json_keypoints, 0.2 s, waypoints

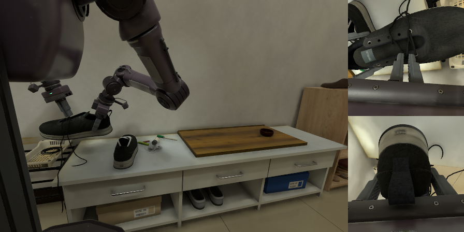R 489 -74 568, 24 42 -88, -97 0 -26, 81. L 504 42 618, 2 -33 -94, 46 84 -29, 8. Base. Camera -331 -235 808, 93 -25 -25, -25 -97 2
{"right": {"points": [460.7, -125.0, 673.2, 537.9, -74.3, 581.4, 440.1, -74.3, 555.0]}, "left": {"points": [501.9, 81.8, 731.6, 510.2, 54.0, 614.4, 497.5, 30.6, 622.3]}, "base": [0.0, 0.0, 0.000]}

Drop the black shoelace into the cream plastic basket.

{"right": {"points": [460.5, -125.9, 673.8, 533.1, -74.4, 581.2, 444.8, -74.2, 557.3]}, "left": {"points": [501.7, 79.9, 724.5, 509.2, 50.8, 607.7, 497.9, 30.0, 614.8]}, "base": [-0.1, -0.2, 0.000]}
